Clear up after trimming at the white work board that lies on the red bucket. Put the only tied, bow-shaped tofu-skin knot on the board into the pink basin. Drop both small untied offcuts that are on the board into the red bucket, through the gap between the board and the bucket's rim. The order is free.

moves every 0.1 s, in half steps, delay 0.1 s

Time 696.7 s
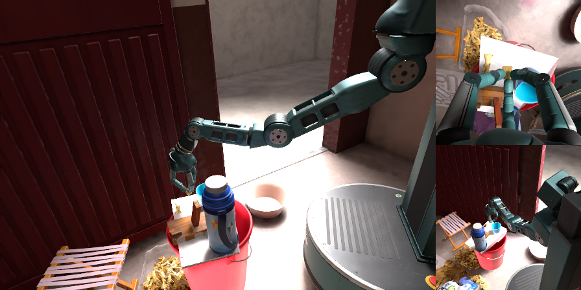C527 R461646444503600495600496500010t500485651i511506651m490506651e542592435

R566470454501482502500
R580478450500486500500
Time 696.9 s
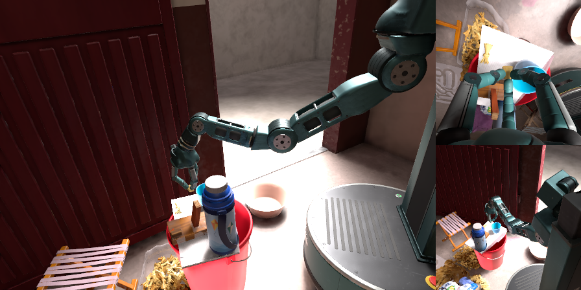C527 R465641441503600496600498506010t500485651i511506651m490506651e545597433

R589490450500486500500
R589500450500486500500
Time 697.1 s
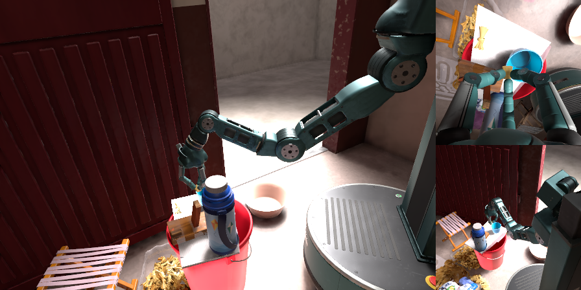C527 R474638436502600497599499512010t500485651i511506651m490506651e551605431

R588520452500488500500t500502499m501500499
R585536459500492500500i498499499
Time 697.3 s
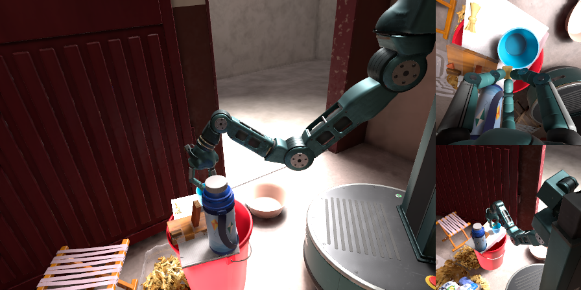C527 R483638430501600497599500517010t500485651i511506651m490506651e557612428

R581550464500494500500
R572558469502494499500
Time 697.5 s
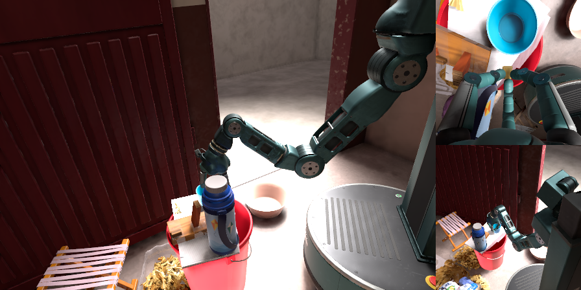C527 R492642426500600497598500520009t500485651i511506651m490506650e565618426

R560562476
R545560482500498500500t500501500i499500500m499501501
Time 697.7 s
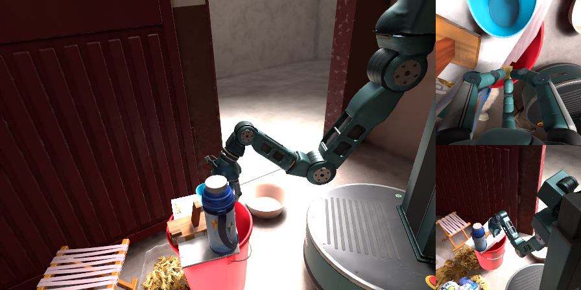C527 R500648423500600498598500522009t500485651i511506651m490506650e574624424

R527552491
R511542496
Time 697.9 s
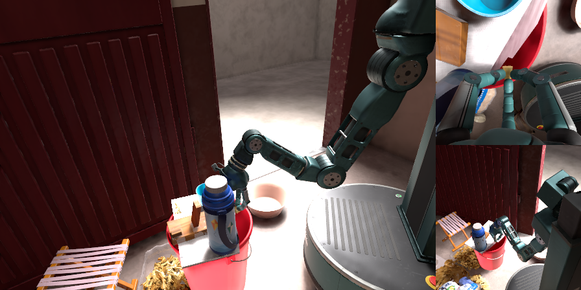C527 R505654421500600498597500523009t500485651i511506651m490506650e580627423

R503526498t500498500i502501500m497502501
Rt500494501i506504501m493504502
